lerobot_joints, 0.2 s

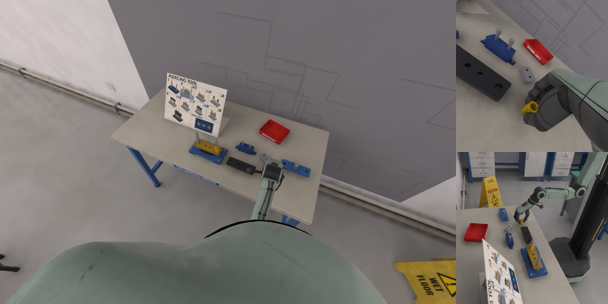R joints -8 6 92 -3 -60 5, 620 89 833, 1 0 -100, 100 7 1, 19, tips 19 35 148, 31 72 150, 8 74 149, -13 51 68. Torso joints 742. Base. Camera 94 36 1713, 51 29 -81, 49 -87 0
{"j1.pos": -8.1, "j2.pos": 5.7, "j3.pos": 91.7, "j4.pos": -2.6, "j5.pos": -60.1, "j6.pos": 4.5, "grip.pos": 16, "thumb_x.pos": 18.6, "thumb_y.pos": 35.3, "thumb_z.pos": 148.0, "index_x.pos": 30.6, "index_y.pos": 72.0, "index_z.pos": 149.9, "middle_x.pos": 7.7, "middle_y.pos": 73.9, "middle_z.pos": 149.4, "ring_x.pos": -13.3, "ring_y.pos": 51.4, "ring_z.pos": 67.6, "t1.pos": 742.0, "forward.pos": 0.0, "left.pos": 0.0, "turn_left.pos": 0.0}

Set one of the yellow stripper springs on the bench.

{"j1.pos": -8.1, "j2.pos": 5.7, "j3.pos": 91.2, "j4.pos": -2.6, "j5.pos": -59.5, "j6.pos": 4.6, "grip.pos": 0, "thumb_x.pos": 19.8, "thumb_y.pos": 53.5, "thumb_z.pos": 142.9, "index_x.pos": 29.0, "index_y.pos": 63.2, "index_z.pos": 146.6, "middle_x.pos": 7.5, "middle_y.pos": 64.8, "middle_z.pos": 145.5, "ring_x.pos": -13.3, "ring_y.pos": 50.6, "ring_z.pos": 68.3, "t1.pos": 742.1, "forward.pos": 0.0, "left.pos": 0.0, "turn_left.pos": 0.0}
